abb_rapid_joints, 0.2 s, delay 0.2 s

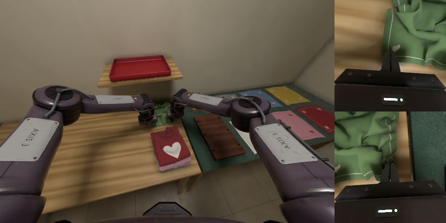R joints 85 8 -111 55 -51 -6 -51, 677 -41 35, 38 8 -92, 19 -98 0, 2. L joints 93 17 -122 75 -54 -12 -16, 627 129 34, 38 10 -92, 25 -97 0, 1. Torso joints 730. Base. Head 0 45. Camera 139 1 643, 70 0 -71, 0 -100 0
T_ROB_R: MoveAbsJ [85.1,8.1,-111.0,54.9,-50.9,-6.4,-51.4], vmax, fine, tool0;
T_ROB_R: g_MoveTo 1.8;
T_ROB_L: MoveAbsJ [93.2,17.4,-122.0,74.8,-54.2,-11.6,-16.2], vmax, fine, tool0;
T_ROB_L: g_MoveTo 1.3;
Set_torso [730.3];
Set_base [0.0,0.0,0.0];
Set_head [0.1,45.1];

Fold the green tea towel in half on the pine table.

T_ROB_R: MoveAbsJ [85.6,9.0,-110.8,56.7,-51.0,-7.2,-51.0], vmax, fine, tool0;
T_ROB_R: g_MoveTo 0.0;
T_ROB_L: MoveAbsJ [93.9,18.3,-121.9,76.4,-54.1,-12.2,-16.3], vmax, fine, tool0;
T_ROB_L: g_MoveTo 0.0;
Set_base [-0.1,0.0,0.0];
